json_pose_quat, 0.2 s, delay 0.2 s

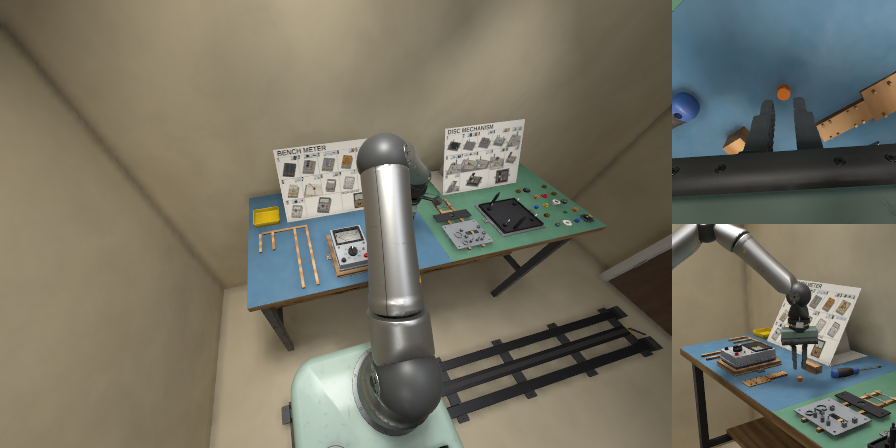R 530 -279 55, 0 0 -100, -87 50 0, 18. Base. Head -14 48. Camera 9 131 727, 64 -16 -75, -24 -97 0
{"arm": {"position": [0.530, -0.279, 0.055], "rotation": [0.000, -0.502, 0.865, 0.002], "gripper": 0.018}, "base": [0.000, 0.000, 0.000], "head": [-0.245, 0.845]}

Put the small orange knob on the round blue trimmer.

{"arm": {"position": [0.530, -0.279, 0.051], "rotation": [0.001, -0.501, 0.865, 0.001]}}
